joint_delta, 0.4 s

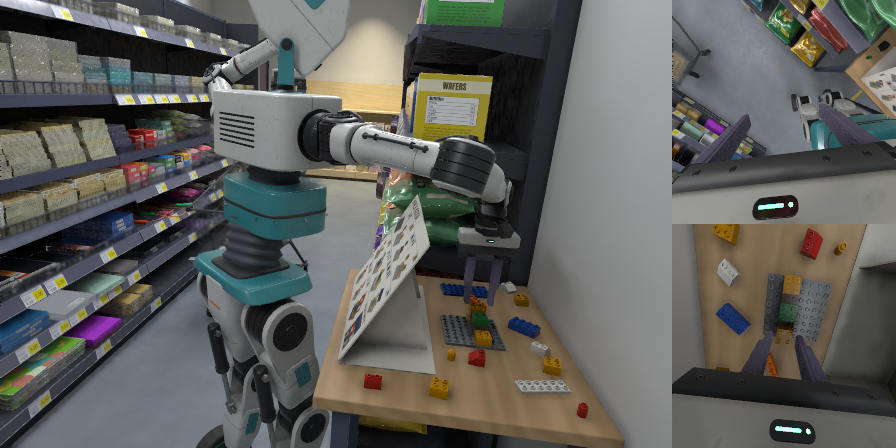R joints 95 95 -113 116 -99 74 -21, 316 -463 67, 0 0 -100, -68 74 0, 43. L joints 139 66 -90 121 133 -115 65, 270 279 410, 0 0 -100, 0 -100 0, 128. Torso joints 397. Base. Camera -581 -958 520, 63 72 -29, 76 -65 5

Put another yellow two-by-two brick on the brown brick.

R537552515443527545193507 L501499501499501499500500 T499 B500500500
